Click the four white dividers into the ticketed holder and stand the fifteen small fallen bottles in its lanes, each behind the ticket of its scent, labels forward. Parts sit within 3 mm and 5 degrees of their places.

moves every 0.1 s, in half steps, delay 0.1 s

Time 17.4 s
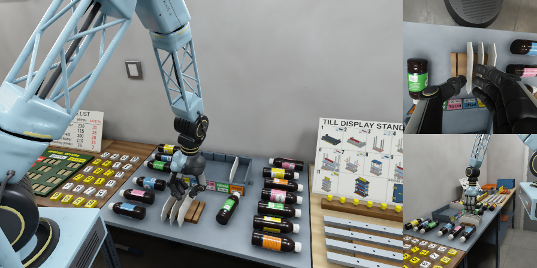C528 R477656432487599505406486532013t500481675i530517678m500518678r470518678e471482384

hold
R495514504498500494500
R487528506496500489500t500501500i500497500m500498500r500499500
R485536505496500489500t500504500i500494500m500495500r500495500
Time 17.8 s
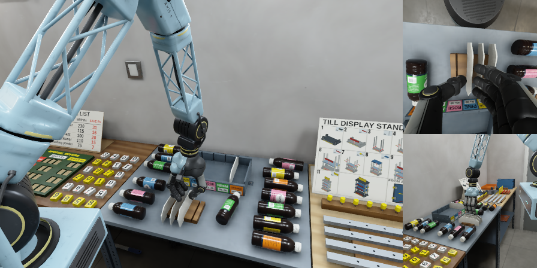C528 R477657432488599504406487533013t500481675i530517678m500518678r470518678e470482386

R491534503m500495500
R498520501t500504500i500494499m500494499r500495500
R500506500t500504501i500494500m500494500r500495500
Rt500504500i500495500m500495500r500495500
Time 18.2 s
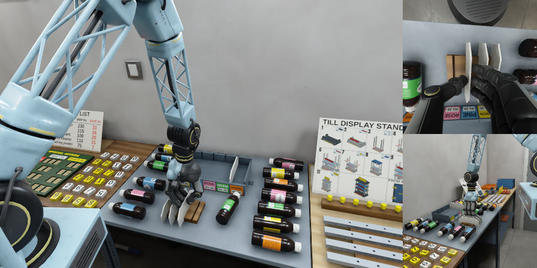C528 R475664433493600503406492533005t500484675i530512678m500513678r470513678e466486394

Rt500499500i500499500m500496500r500495500
Rt500505498i500497498m500498499r500498499
Rt500516492i500492495m500493496r500494496
R501496502t500526486i500487494m500489494r500490494
